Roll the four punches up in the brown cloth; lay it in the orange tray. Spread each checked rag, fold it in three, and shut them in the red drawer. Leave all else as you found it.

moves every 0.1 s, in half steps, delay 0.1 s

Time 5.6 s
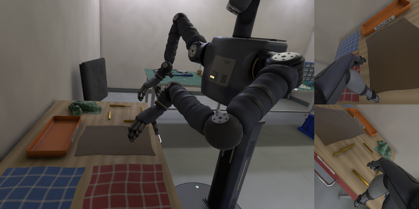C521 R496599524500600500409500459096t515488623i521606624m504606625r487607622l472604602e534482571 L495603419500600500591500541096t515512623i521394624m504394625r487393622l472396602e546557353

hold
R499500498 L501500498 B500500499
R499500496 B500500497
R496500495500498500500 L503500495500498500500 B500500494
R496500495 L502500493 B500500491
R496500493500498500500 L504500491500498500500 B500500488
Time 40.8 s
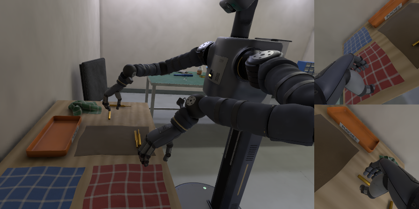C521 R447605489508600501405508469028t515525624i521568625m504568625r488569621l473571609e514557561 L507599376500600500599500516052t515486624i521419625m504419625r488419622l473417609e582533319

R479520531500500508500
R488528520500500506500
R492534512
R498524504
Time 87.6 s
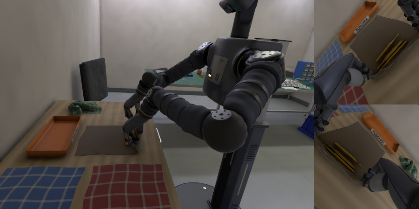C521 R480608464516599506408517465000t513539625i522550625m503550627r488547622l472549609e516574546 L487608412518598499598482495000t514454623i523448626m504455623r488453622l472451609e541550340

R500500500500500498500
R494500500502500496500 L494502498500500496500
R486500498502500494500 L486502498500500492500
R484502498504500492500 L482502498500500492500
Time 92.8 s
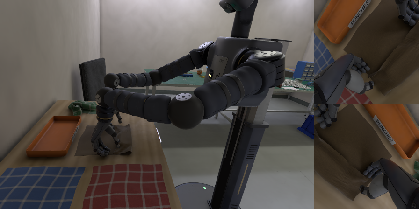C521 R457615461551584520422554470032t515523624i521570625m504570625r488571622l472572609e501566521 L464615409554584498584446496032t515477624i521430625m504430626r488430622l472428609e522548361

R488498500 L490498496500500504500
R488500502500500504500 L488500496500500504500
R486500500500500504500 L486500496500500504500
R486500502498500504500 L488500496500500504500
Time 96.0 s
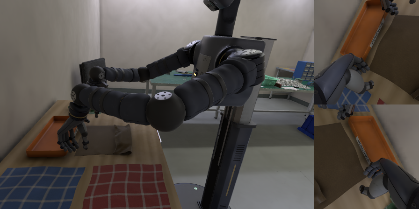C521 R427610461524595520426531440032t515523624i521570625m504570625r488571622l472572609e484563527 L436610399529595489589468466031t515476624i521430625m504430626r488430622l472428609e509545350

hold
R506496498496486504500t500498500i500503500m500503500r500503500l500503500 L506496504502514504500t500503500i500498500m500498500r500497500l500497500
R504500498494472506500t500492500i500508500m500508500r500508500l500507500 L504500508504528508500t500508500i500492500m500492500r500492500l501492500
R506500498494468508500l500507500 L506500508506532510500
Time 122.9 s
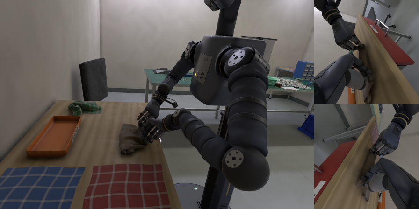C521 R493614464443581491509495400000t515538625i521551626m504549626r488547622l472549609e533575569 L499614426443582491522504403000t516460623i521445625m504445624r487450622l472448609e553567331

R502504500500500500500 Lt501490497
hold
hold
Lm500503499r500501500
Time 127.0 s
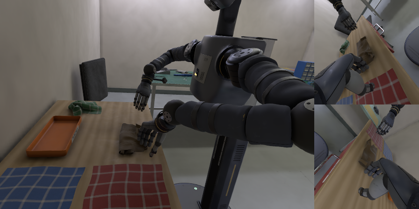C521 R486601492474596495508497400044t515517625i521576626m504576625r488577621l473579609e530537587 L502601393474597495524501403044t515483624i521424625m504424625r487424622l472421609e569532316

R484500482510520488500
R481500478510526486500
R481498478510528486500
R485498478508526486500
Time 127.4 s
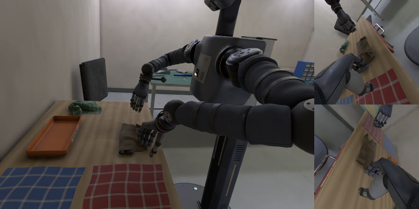C521 R484602490481598503495503400044t515517625i521576626m504576625r488577621l473579609e525544583 L502601393474597495524501403044t515483624i521424625m504424625r487424622l472421609e569532316

R487498476508526486500
R487500476508526486500
R487502476506526486500
R489500478506526488500
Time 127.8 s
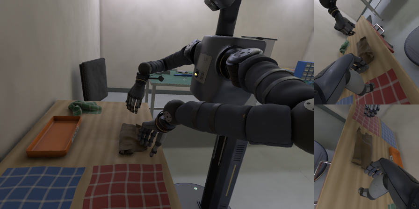C521 R481602484495599513474512404044t515517625i521576626m504576625r488577621l473579609e517553576 L502601393474597495524501403044t515483624i521424625m504424625r487424622l472421609e569532316

R491500478506526490500
R495500476506526490500
R497500476504528490500
R497500476506528492500
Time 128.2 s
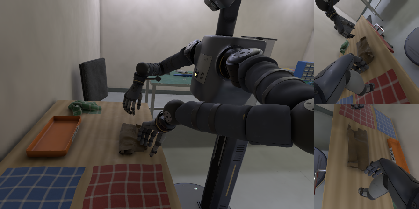C521 R479602479507598518456519412044t515517625i521576626m504576625r488577621l473579609e511560569 L502601393474597495524501403044t515483624i521424625m504424625r487424622l472421609e569532316

R499502476506526494500
R501502476506526494500
R503502474508528494500
R505502470508530494500
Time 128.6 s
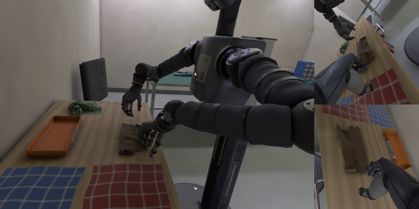C521 R479602474516597520440525424044t515517625i521576626m504576625r488577621l473579609e506565561 L502601393474597495524501403044t515483624i521424625m504424625r487424622l472421609e569532316

R505504466508530494500
R507506464506532492500
R507508464506532492500e477520447
R509508466506532492500e479518449
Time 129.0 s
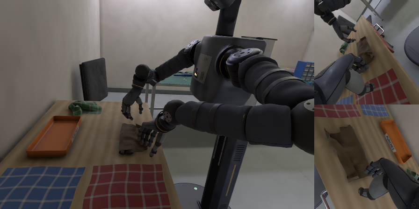C521 R481603468524595520427532439044t515517625i521576626m504576625r488577621l473579609e501571549 L502601393474597495524501403044t515483624i521424625m504424625r487424622l472421609e569532316

R509510468506532492500
R509510470504528492500
R509512472502526492500
R509512478502524494500e493504474
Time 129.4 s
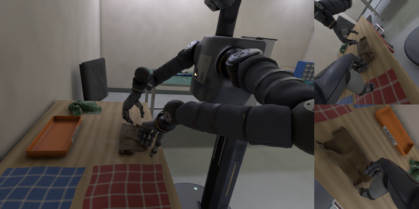C521 R483605460536592516417539461044t515517625i521576626m504576625r488577621l473579609e497575539 L502601393474597495524501403044t515483624i521424625m504424625r487424622l472421609e569532316

R508512484502520496500e486492486
R506512490500514498500e492496494
R506514496500512500500
R508518500500510500500
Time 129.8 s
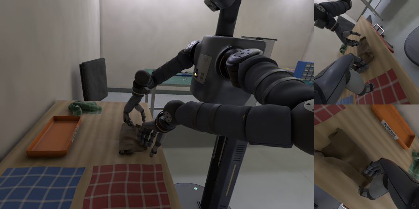C521 R485607456540591512413542473044t515517625i521576626m504576625r488577621l473579609e496575535 L502601393475597495524501403044t515483624i521424625m504424625r487424622l472421609e569532316

R508520500500506500500
R508520500500504500500
R508518502
R510514502
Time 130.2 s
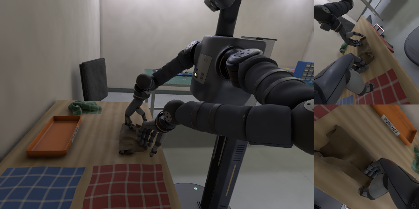C521 R487612456541591510412542478044t515517625i521576626m504576625r488577621l473579609e498577535 L502601393474597495524501403044t515483624i521424625m504424625r487424622l472421609e569532316

R514512502
R516510502
R518506502
R520504502
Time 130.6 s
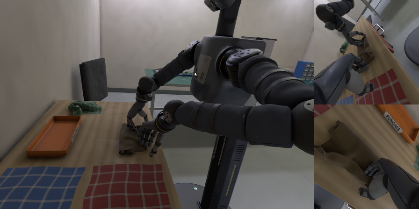C521 R490615457541591510412542478045t515517625i521576626m504576625r488577621l473579609e500579536 L502601393474597495524501403044t515483624i521424625m504424625r487424622l472421609e569532316

R522502505
R524500505
R526500505
R526500505
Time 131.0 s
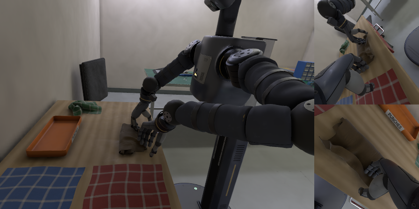C521 R495615458541591510412542478045t515517625i521577626m504576625r488577621l473579609e501580537 L502601393474597495524501403044t515483624i521424625m504424625r487424622l472421609e569532316

R526500505
R528500505
R526500505
R526500505
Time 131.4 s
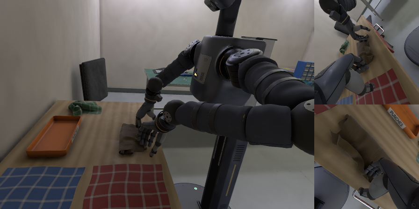C521 R500615458541591510412542478045t515517625i521577626m504576625r488577621l473579609e503581538 L502601393475597495524501403044t515483624i521424625m504424625r487424622l472421609e569532316

R526498505
R524496505
R522494505i500499499e500498502
R520490502e494492500
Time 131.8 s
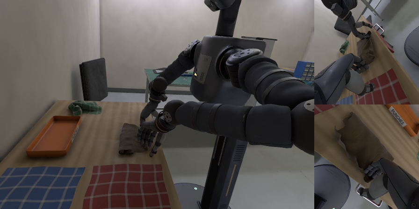C521 R506614459540591510412542478045t515517625i521577626m504577625r488577621l473579609e505583538 L502601393474597495524501403044t515483624i521424625m504424625r487424622l472421609e569532316

R516484502e486490498
R512478502t500501500i500499500e476482497
R506474502e472476495
R504482500i500500501e482484498
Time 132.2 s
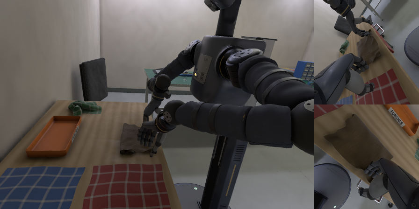C521 R509611460540591510412542478044t515517625i521576625m504577625r488577621l473579609e502580538 L502601393475597495524501403044t515483624i521424625m504424625r487424622l472421609e569532316

Ri500501500
hold
hold
R488498486498498512500e482488490
R479496471493496522500e468478481
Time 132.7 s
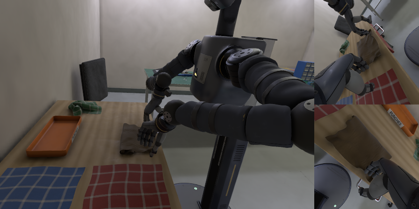C521 R509609460541591510412542478044t515518625i521576625m504577625r488577621l473579609e500578537 L502601393474597495524501403044t515483624i521424625m504424625r487424622l472421609e569532316

R475496467491496526500e475484477
R479498469491498528500e487496478
R483498472493498528500
R485498474493498528500
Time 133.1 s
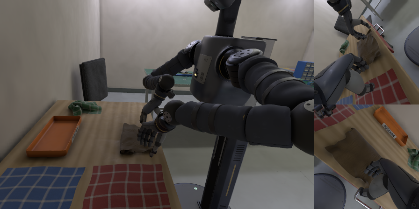C521 R504609454526596507407527474044t515518625i521576625m504577625r488577621l473579609e495575533 L502601393475597495524501403044t515483624i521424625m504424625r487424622l472421609e569532316

R487500476491498528500
R489504478491498528500
R491506480491498528500
R491508480491498526500e510512490
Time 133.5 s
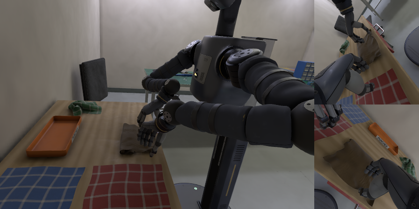C521 R500609448502600501404502472044t515518625i521576625m504577625r488577621l473579609e494576529 L502601393474597495524501403044t515483624i521424625m504424625r487424622l472421609e569532316

R492510482491498526500e512516492
R496510484491500526500e508512490
R498506492496500516500e504506494
hold
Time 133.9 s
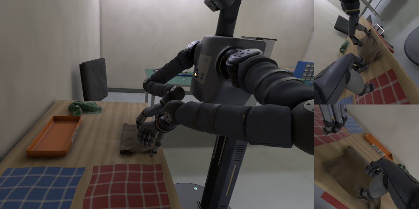C521 R497611443482598494406481471044t515518625i521576625m504577625r488577621l473579609e496579526 L502601393475597495524501403044t515483624i521424625m504424625r487424622l472421609e569532316

hold
hold
R500500500t504502500i500504500
Rt528515498i501520499m500511502r500505501l500501500
Rt549537486i503542492m500534501r499520501l497509499
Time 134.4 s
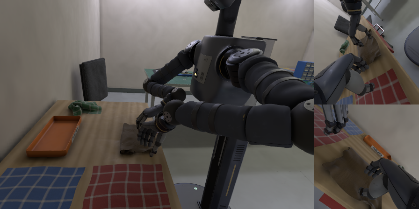C521 R497611443480598494407479471044t515518625i521576625m504577625r488577621l473579609e496579526 L502601393474597495524501403044t515483624i521424625m504424625r487424622l472421609e569532316

Rt549557469i505554479m500557491r497540495l492523493
Rt522566456i505546474m501556482r496555481l490534485
Rt494554461i503525481m501543475l491532480
Rt485531477i501509491l495518486
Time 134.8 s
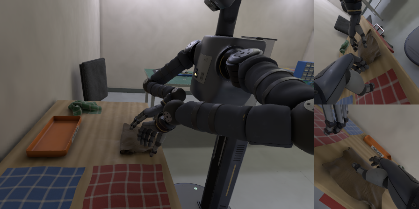C521 R497611443480598494407479471045t573571597i526633608m504631620r485617618l466601603e496579526 L502601393474597495524501403044t515483624i521424625m504424625r487424622l472421609e569532316

Rt492511491i500503496m500510490r499510491l498508493
Rt493504498r499507493l499505495
R498508498498500504500i500502498m500501499
R498524494496502512500r500503497
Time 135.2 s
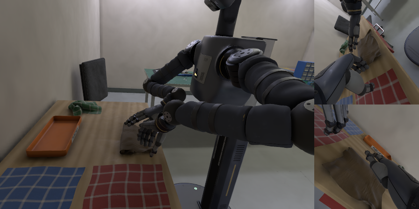C521 R497611443480598494407479471031t560602574i527643598m504653602r483642600l461621588e496579526 L502601393474597495524501403044t515483624i521424625m504424625r487424622l472421609e569532316

R496536492496504516500t499501500
R496538490496504516500
R496538490496502516500
R498538490496502516500e510512488
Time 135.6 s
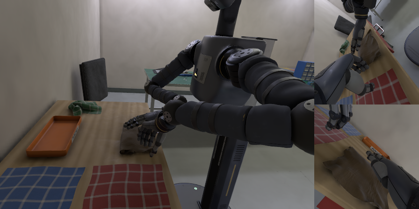C521 R496616442472596492408471474030t556604574i527644597m504653602r483645597l460623585e499582525 L502601393474597495524501403044t515483624i521424625m504424625r487424622l472421609e569532316

R496538490496504518500t501500500e510512484
R494538490494504518500e512514484
R496528492496502512500
R498512498
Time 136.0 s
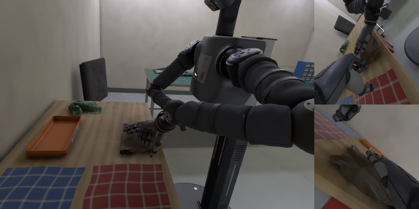C521 R495626439458590489413456477030t557603574i527644597m504653602r483645597l460623585e501585522 L502601393474597495524501403044t515483624i521424625m504424625r487424622l472421609e569532316

R500502500t498501500
R500500500500500500500
R500500500
R500504502t500499500
R500514504t501499500
